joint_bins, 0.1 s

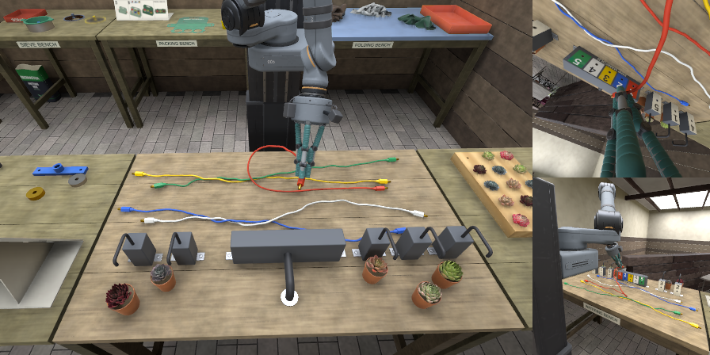R joints 45 -85 42 126 -118 32 -113, 561 48 189, 54 -12 -84, -79 27 -55, 13. Torso joints 910. Base. Camera 1082 -66 719, -69 2 -72, 3 100 0

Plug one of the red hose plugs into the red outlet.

126 125 142 117 119 132 130 0 128 128 128 128
